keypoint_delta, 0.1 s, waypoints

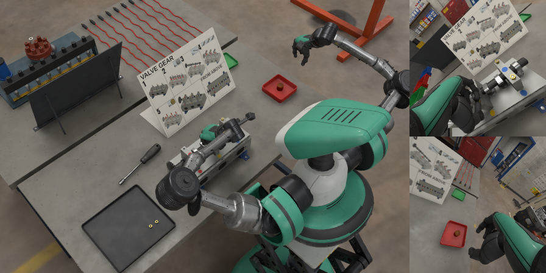R 362 1154 1269, 0 100 0, -43 0 90, 23, tips 15 21 125, 15 73 125, 6 44 74, -10 40 66, -21 39 59. L 16 1251 912, 1 100 -1, 67 -1 -74, 0, tips 17 -36 106, 21 -56 108, 7 -45 63, -10 -42 56, -22 -41 51. Base. Camera 1404, -1 80 61, 100 2 0

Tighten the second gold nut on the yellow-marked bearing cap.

R500501500499499505503499497t500500500i500500500m501500499r500500500l501500500 L500500502486500495514500505t502490495i499510494m500500500r500499499l500500500 B500500500
